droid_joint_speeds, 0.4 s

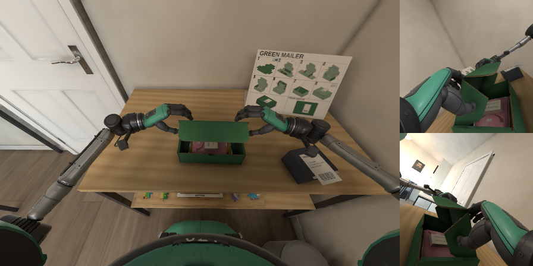R joints 16 60 -26 102 154 -49 -90, 451 -151 158, 17 78 -60, 29 54 79, 54, tips 15 14 124, 21 84 126, 4 82 126, -12 79 121, -27 81 109. L joints 16 38 -19 104 121 -51 -68, 457 64 157, 12 -78 -62, -28 57 -77, 53, tips 15 -15 125, 20 -83 125, 4 -82 125, -12 -78 122, -27 -80 109. Torso joints 270. Base. Head 1 45. Camera 122 1 519, 63 1 -77, 1 -100 0

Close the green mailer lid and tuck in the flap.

[-0.31, -0.17, 0.30, 0.02, -0.20, -0.20, -0.37, 0.40, 0.000, 0.000, 0.000, 0.000, 0.000, 0.000, 0.000, 0.000, 0.000, 0.000, 0.000, 0.000, 0.000, 0.002, 0.000, -0.19, -0.06, 0.10, 0.03, 0.03, -0.14, -0.53, 0.40, 0.000, 0.004, 0.000, 0.000, -0.007, 0.000, 0.000, 0.000, 0.000, 0.000, -0.003, 0.000, -0.001, -0.004, 0.000, 0.001, 0.000, 0.000, 0.000, 0.00, 0.00]
